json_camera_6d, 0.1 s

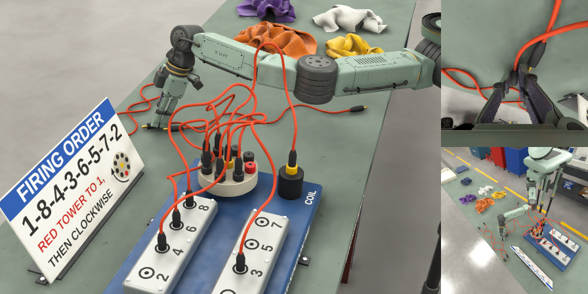R -168 -75 1674, -35 83 44, 32 54 -78, 15. Base. Camera 911, 0 -82 -57
{"arm": {"position": [-0.168, -0.075, 1.674], "rotation": [0.883, 0.129, 0.451, 0.318, 0.542, -0.778], "gripper": 0.015}, "base": [0.000, 0.000, 0.000]}

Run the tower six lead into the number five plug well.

{"arm": {"position": [-0.168, -0.081, 1.670], "rotation": [0.884, 0.127, 0.451, 0.319, 0.543, -0.777], "gripper": 0.000}, "base": [0.000, 0.000, 0.000]}
